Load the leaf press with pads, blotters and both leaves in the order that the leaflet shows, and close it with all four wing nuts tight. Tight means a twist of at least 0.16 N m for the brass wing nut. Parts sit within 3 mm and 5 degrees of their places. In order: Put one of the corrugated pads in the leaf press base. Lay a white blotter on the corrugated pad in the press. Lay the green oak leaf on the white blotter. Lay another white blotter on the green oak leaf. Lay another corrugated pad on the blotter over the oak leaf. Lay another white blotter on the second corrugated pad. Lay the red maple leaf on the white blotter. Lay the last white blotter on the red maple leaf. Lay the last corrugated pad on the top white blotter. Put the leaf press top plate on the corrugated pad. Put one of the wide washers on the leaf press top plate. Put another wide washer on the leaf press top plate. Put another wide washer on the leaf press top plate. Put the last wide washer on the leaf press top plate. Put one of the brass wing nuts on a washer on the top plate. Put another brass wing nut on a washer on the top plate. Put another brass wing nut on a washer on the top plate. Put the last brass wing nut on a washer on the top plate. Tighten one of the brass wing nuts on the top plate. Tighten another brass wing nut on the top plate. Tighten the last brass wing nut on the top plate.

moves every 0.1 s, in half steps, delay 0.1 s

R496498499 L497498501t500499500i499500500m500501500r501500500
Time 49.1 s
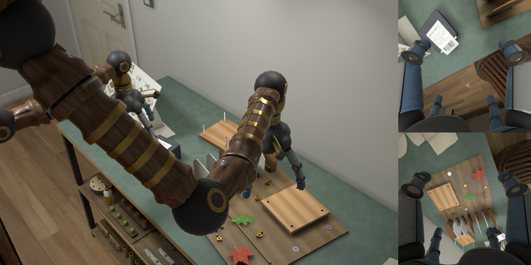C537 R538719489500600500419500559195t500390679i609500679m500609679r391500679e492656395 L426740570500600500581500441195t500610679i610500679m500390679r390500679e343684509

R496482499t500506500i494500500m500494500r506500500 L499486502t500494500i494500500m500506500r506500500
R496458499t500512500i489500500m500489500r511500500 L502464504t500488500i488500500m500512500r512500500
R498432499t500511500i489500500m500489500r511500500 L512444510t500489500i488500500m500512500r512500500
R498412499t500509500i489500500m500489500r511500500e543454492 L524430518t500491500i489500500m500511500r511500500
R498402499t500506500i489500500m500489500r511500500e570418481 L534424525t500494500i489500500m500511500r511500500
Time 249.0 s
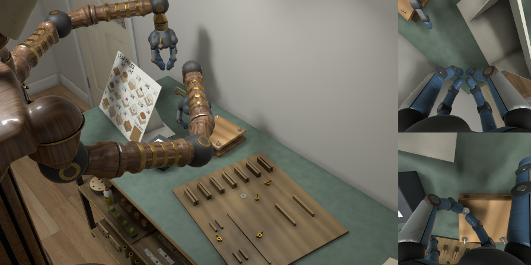C537 R483783628500600500600500499014t500483663i642500662m500516662r365500666e486728525 L450741696500600500429500429016t500518679i518500679m500482678r482500679e349674667

hold
hold
hold
R499504496
R499510496
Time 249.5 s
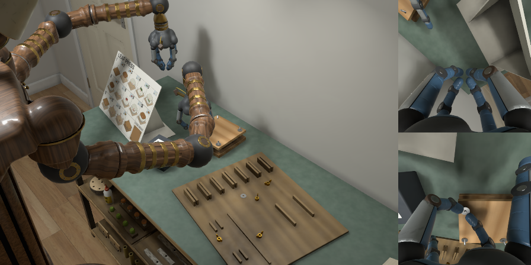C537 R483784628500600500600500499014t500483663i642500662m500516663r365500666e486729525 L450741696500600500429500429016t500518679i518500679m500482678r482500679e349674667

R499510497
R499508497m499498499r495500496
Rm500499500r498500499
Rt500499500m500501500r499500500
Rt500498500m500502500
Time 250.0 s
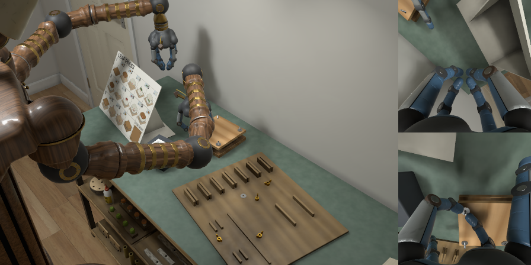C537 R483786628500600500600500499014t500483663i642500662m500517663r363500666e485730524 L450741696500600500429500429016t500518679i518500679m500482678r482500679e349674667

Rt500497500m500503500r501500501
Rt500495500i501500499m500506500r497500498
Rt500493500i503500497m500508500r493500495
Ri504500497r493500494
Ri505500496r494500494
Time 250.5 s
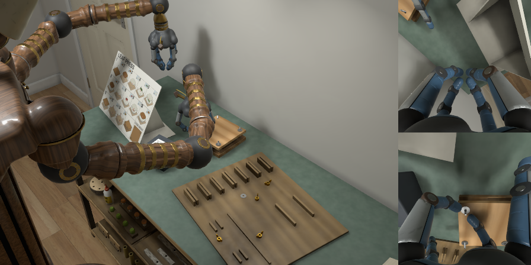C537 R483786628500600500600500499027t500476663i641500662m500523663r361500664e485730524 L450741696500600500429500429016t500518679i518500679m500482678r482500679e349674667

Rr495500495
hold
Rr497500498
Ri502500498
hold
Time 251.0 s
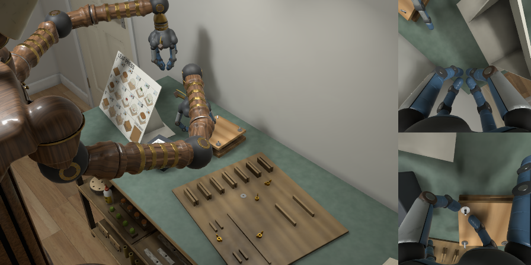C537 R483786628500600500600500499032t500475663i644500659m500526663r353500657e485730524 L450741696500600500429500429016t500518679i518500679m500482678r482500679e349674667

hold
hold
R499476497
R503454491
R518448460500490500500e526482475
R536458426500480500500e549478439
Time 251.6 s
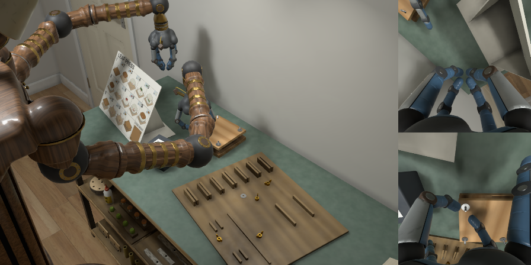C537 R483781628500600500600500499032t500475663i644500660m500526663r354500657e486728524 L450741696500600500429500429016t500518679i518500679m500482678r482500679e349674667

R546472406500476500500e566460415
R548486398499476502500e562462407
R548494398497476501500e546482406
R548500400497476501500e534494410
R548504400497476503500e534478408
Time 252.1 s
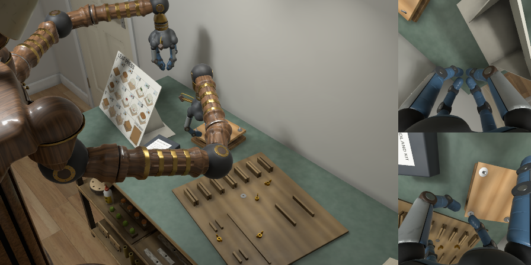C537 R495775605501600501598499520032t500475663i644500660m500526663r354500657e501722501 L451741695500600500429500429016t500518679i518500679m500482678r482500679e349674667

R548508398497476503500e530476407
R550510399499476502500e520492407
R548512400499476502500e509504408
R547514402497476501500e503506412
R545518401497476501500e500504415
